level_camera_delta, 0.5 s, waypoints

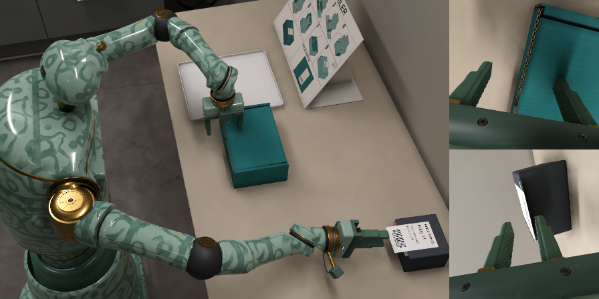R 370 1395 806, 98 17 10, -17 99 -1, 29. L -27 1397 1179, 1 100 1, 99 -1 17, 80. Base. Camera 1483, -1 79 62, 100 2 0

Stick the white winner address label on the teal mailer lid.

R527509506500495499473 L500504500500500501499 B500500500
